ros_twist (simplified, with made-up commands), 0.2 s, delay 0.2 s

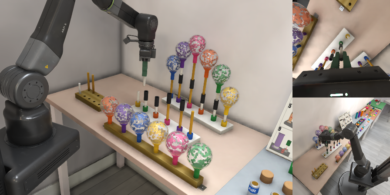R 568 -200 216, -1 0 -100, 94 34 0, 10. Base. Camera -518 -669 661, 83 35 -43, 41 -91 4

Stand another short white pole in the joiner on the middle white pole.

twist: {linear: {x: 0.000, y: 0.000, z: 0.000}, angular: {x: 0.00, y: 0.00, z: 0.00}}
gripper: {position: 0.000}
cmd_vel: {linear: {x: 0.000, y: 0.000}, angular: {z: 0.00}}
